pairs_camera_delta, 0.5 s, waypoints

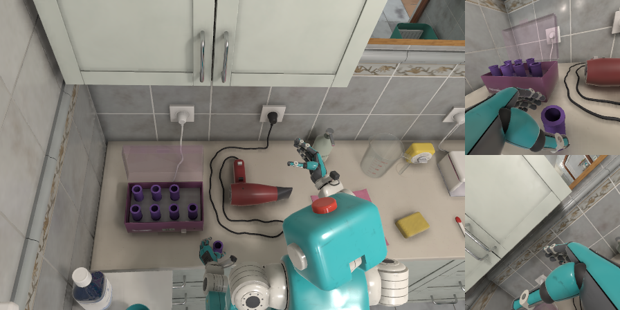R 150 -7 938, -91 -42 4, 35 -71 61, 63, tips 10 -8 81, 14 69 82, 3 70 83, -8 70 80, -19 69 68. L -51 287 1217, 34 -9 94, 73 65 -20, 52, tips 10 0 82, 14 -62 83, 3 -62 83, -8 -62 80, -18 -65 70. Camera 1232, 8 -55 -83

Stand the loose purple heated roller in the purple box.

R: position x=+0 y=+0 z=+0 | L: position x=+3 y=+3 z=+13 rotation rx=-0.1 ry=-0.1 rz=+0.1 grip=-15 thumb thumb_x=+0 thumb_y=-7 thumb_z=+0 index index_x=+0 index_y=+7 index_z=+0 middle middle_x=+0 middle_y=+10 middle_z=+0 ring ring_x=+0 ring_y=+10 ring_z=+0 little little_x=+0 little_y=+9 little_z=+2
